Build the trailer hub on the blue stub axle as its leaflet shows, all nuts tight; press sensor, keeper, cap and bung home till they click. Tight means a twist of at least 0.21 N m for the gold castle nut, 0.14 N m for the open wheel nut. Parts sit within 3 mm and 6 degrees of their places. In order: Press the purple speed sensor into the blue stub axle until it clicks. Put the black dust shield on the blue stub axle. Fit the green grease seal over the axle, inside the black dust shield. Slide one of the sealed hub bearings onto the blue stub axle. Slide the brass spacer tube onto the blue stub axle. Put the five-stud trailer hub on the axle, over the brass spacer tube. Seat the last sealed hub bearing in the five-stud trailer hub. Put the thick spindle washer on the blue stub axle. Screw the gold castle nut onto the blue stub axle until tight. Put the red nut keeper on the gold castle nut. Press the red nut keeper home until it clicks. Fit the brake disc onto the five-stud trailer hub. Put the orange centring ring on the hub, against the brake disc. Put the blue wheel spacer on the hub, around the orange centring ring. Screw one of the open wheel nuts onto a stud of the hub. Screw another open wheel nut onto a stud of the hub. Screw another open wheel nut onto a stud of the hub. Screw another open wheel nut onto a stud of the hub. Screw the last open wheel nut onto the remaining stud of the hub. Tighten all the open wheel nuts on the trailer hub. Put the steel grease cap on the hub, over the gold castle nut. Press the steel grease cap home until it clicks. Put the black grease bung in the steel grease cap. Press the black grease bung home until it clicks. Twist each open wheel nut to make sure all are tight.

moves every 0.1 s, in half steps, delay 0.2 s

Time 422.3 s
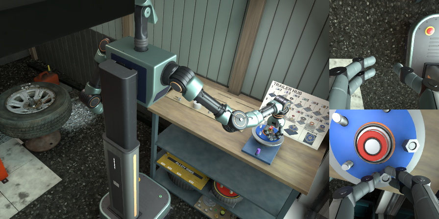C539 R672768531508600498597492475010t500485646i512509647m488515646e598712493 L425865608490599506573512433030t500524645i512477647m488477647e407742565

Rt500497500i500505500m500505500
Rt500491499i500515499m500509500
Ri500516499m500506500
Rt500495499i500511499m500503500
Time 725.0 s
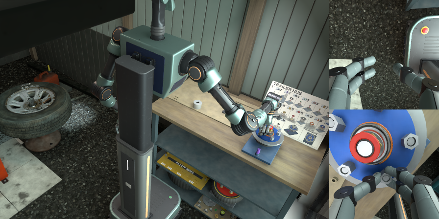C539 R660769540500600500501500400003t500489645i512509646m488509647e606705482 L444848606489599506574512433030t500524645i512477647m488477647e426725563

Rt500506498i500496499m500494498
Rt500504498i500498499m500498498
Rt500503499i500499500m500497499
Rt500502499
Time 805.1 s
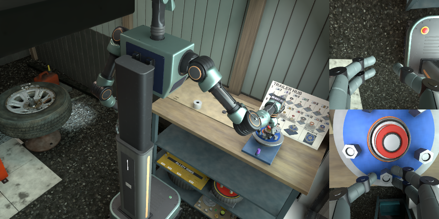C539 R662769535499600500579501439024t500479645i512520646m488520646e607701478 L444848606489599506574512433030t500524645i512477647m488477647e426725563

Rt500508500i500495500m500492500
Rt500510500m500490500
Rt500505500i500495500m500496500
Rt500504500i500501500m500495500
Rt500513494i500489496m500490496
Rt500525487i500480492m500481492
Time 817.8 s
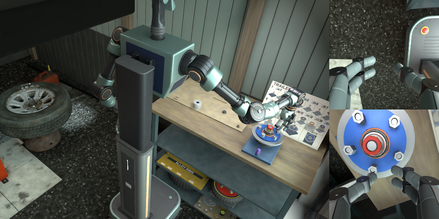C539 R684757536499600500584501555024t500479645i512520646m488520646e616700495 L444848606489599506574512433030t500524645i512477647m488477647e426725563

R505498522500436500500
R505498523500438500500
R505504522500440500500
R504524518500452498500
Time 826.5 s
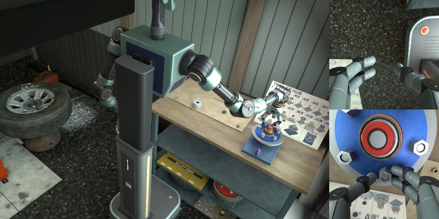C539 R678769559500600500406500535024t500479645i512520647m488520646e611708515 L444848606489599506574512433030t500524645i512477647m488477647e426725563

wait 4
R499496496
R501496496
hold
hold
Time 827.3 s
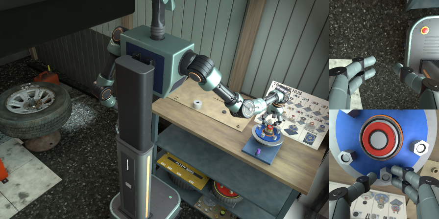C539 R678769559500600500406500535024t500479645i512520647m488520646e611708515 L444848606489599506574512433030t500524645i512477647m488477647e426725563

R498498498
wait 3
Rt500505500i500494500m500495500
hold
Rt500505500i500494500m500495500
Rt500505500i500500499m500495500
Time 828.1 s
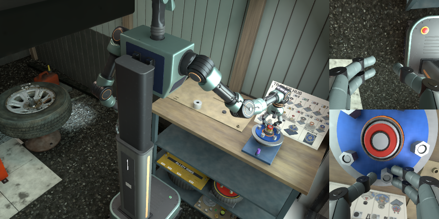C539 R678769558500600500406500535022t500480645i512519647m488519646e611708515 L444848606489599506574512433030t500524645i512477647m488477647e426725563

Rt500505500i500501499m500495500
Rt500503499i500495498m500497499
Rt500514493i500485495m500490495
Rt500521489i500479492m500484492
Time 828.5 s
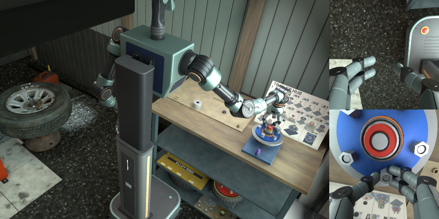C539 R678769558500600500406500535012t500486646i512517647m488513647e611708515 L444848606489599506574512433030t500524645i512477647m488477647e426725563

Rt500524486i500477490m500482491
R498496500500502500500t500523487m500483492
Rt500523487i500476490m500488494
R490504500500502500500t500525485i500475488
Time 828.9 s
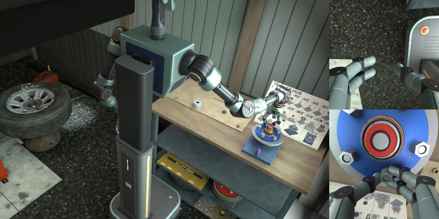C539 R679768558501600500406501535001t500491643i512514646m488504643e612708515 L444848606489599506574512433030t500524645i512477647m488477647e426725563

R490504500500506500500t500527483i500473487m500494497
R489504498500514500500
R489504498500522500500t500525485i500473487m500497498
R489504498500526500500t500523486i500475488m500498499
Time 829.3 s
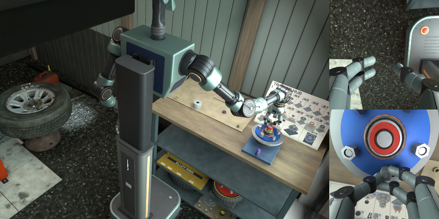C539 R679768558500600500407500536000t500491643i512514646m488495639e612708516 L444848606489599506574512433030t500524645i512477647m488477647e426725563

R489504498500526500500t500522488i500476489m500499500
R487504499500526500500t500521488
R487504499500526500500i500476489m500500499
R487504499500526500500t500521489i500477490m500501500
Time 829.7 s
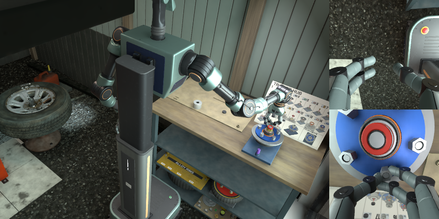C539 R679768558500600500413500550000t500490643i512515647m488495639e612708516 L444848606489599506574512433030t500524645i512477647m488477647e426725563

R487504499500526500500t500521489
R487504499500526500500t500522488i500475489m500499500
R487504499500522502500
hold
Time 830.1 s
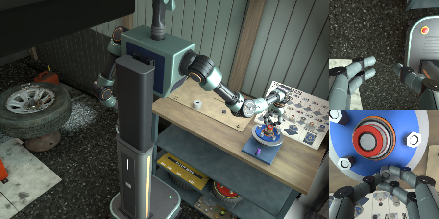C539 R679768558501600500423501563000t500489644i512516647m488495639e612708515 L444848606489599506574512433030t500524645i512477647m488477647e426725563

hold
R485496499t500517492i500481493
R485488499t500506498i500493498
R489480498t500496501i500503500m500503501
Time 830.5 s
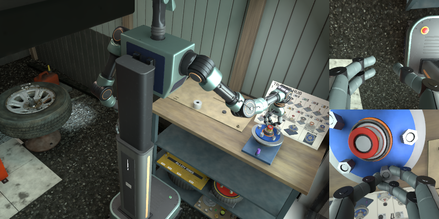C539 R680768558501600500428500569000t500489644i512516647m488495639e612708515 L444848606489599506574512433030t500524645i512477647m488477647e426725563

R489476496t500494501i500504500m500507502
R493476495
R498480498i500501500m500511504
R500488500t500498501i500498500m500512505
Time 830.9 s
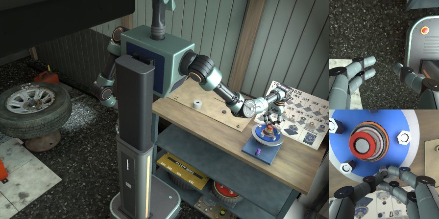C539 R678765558500600500429500570000t500489644i512516647m488496639e612707514 L444848606489599506574512433030t500524645i512477647m488477647e426725563

Rm500511505
Rt500498501m500508503
Rm500505502
Ri500499499
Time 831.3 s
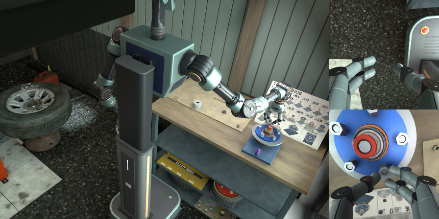C539 R678763558500600500429500571010t500485645i512516647m488509645e612707513 L444848606489599506574512433030t500524645i512477647m488477647e426725563

hold
Rm500501500
Rm500501500
hold
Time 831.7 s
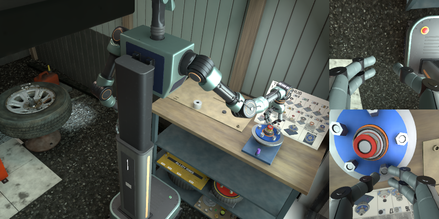C539 R678763558500600500429500571013t500484645i512515646m488514646e612707513 L444848606489599506574512433030t500524645i512477647m488477647e426725563

R496498499
hold
hold
R494474499500506500500t500495500i500505500m500505500
R488454501500516500500
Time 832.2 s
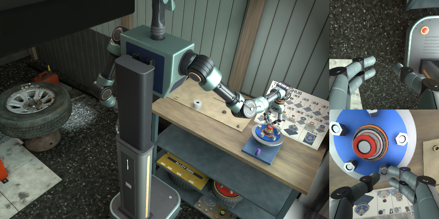C539 R678763558500600500429500571013t500484645i512515646m488515646e612707513 L444848606489599506574512433030t500524645i512477647m488477647e426725563

R484462501500536498500
R480484502500556500500
R476496501500568500500m500501500
R476498501500568500500
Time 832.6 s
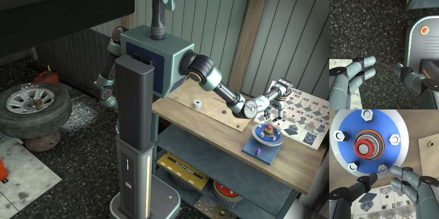C539 R676757558500600500439500579022t500480645i512519646m488519646e613707511 L444848606489599506574512433030t500524645i512477647m488477647e426725563

R473498500500570500500
R473496498500570500500
R472496496500570500500
R474498493500570500500
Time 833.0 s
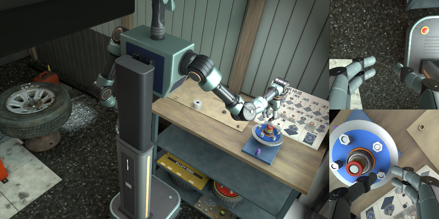C539 R672757559500600500483500599023t500479645i512520646m488520647e611708508 L444848606489599506574512433030t500524645i512477647m488477647e426725563

R476498491500570500500
R475498489500570500500
R476498485500570500500
R480498482500568500500
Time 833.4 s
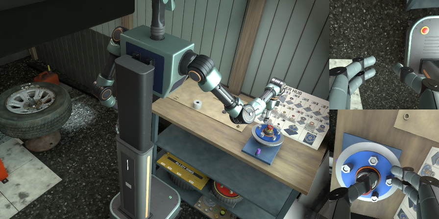C539 R667757558501600499533500594023t500479645i512520646m488520647e609710504 L444848606489599506574512433030t500524645i512477647m488477647e426725563

R480498482502570502500
R482498481502570500500
R483498479500570500500
R485498479500568500500
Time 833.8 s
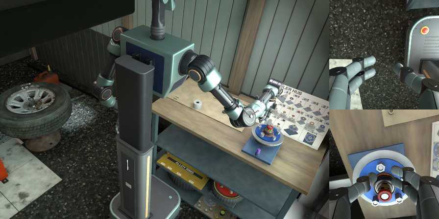C539 R662757554500600500575500567023t500479645i512520646m488520647e608709497 L444848606489599506574512433030t500524645i512477647m488477647e426725563

R487498476500570500500
R489498476500570500500
R491498475500572502500
R494496475500570500500
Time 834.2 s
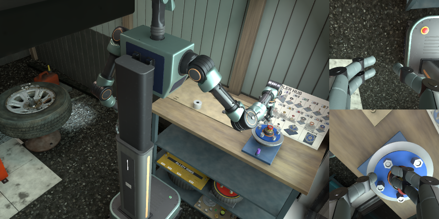C539 R660757550500600500597500523023t500479645i512520646m488520647e608707490 L444848606489599506574512433030t500524645i512477647m488477647e426725563

R496496474500570500500
R499498476500568500500
R501498475500570500500
R503498475500568500500
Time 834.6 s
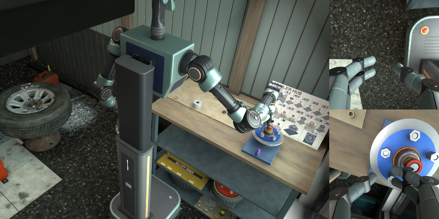C539 R659757545500600500596500472023t500479645i512520646m488520647e609702483 L444848606489599506574512433030t500524645i512477647m488477647e426725563

R505498474500570500500
R505502476500566500500
R502522481500554500500
R501544487500536500500
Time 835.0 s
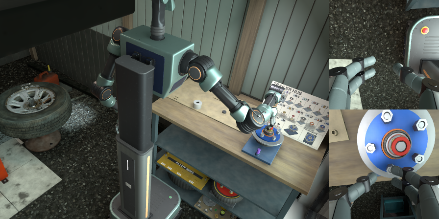C539 R659757540500600500571500430023t500479645i512520646m488520647e610697478 L444848606489599506574512433030t500524645i512477647m488477647e426725563

R499556494500520500500
R500554498
R498532500
R498512500
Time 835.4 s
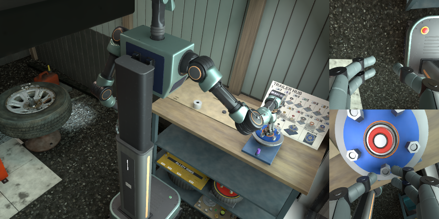C539 R660765537499600500548500412023t500479645i512520646m488520647e608700478 L444848606489599506574512433030t500524645i512477647m488477647e426725563

hold
hold
R496498499500504500500
R496498501500508500500
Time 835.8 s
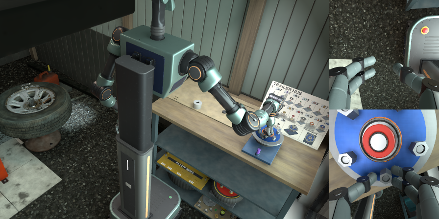C539 R660769537500600500547500412023t500479645i512520646m488520647e606703479 L444848606489599506574512433030t500524645i512477647m488477647e426725563

hold
hold
hold
hold
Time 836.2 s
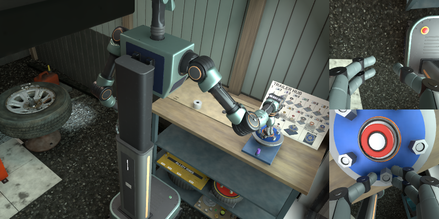C539 R660769537499600500544500410023t500479645i512520646m488520647e606703479 L444848606489599506574512433030t500524645i512477647m488477647e426725563

Rt500504500i500496500m500496500
Rt500505500i500491500m500495500
Ri500495500m500495500
Rt500505500i500501500m500495500
Rt500505500m500495500
Rt500504498i500494498m500497499
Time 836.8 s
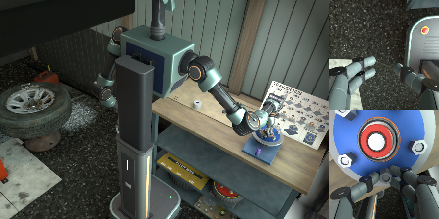C539 R660769537500600500544500410015t500484645i512517647m488515647e606703479 L444848606489599506574512433030t500524645i512477647m488477647e426725563

Rt500513493i500484494m500490495
Rt500522488i500476491m500483492
Rt500523487i500477490m500482491
Rt500523487m500484492
